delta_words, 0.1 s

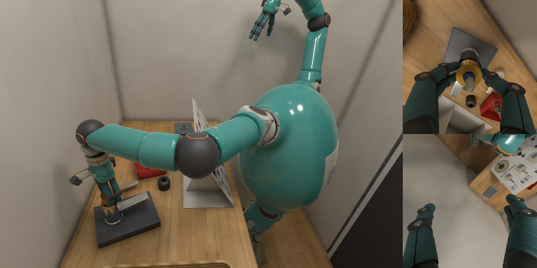R 279 168 1090, -16 98 13, -64 0 -77, 126, tips 0 -75 146, 12 74 147, -12 74 147. L -266 563 487, 0 100 0, -73 0 69, 36, tips 0 26 145, 12 -26 147, -12 -27 146. Base. Camera 703, 3 55 84, 100 -5 0

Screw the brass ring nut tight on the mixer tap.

R away 1 L away 1 cw 29 close 15t500484495i500513497m500513497 B500500500
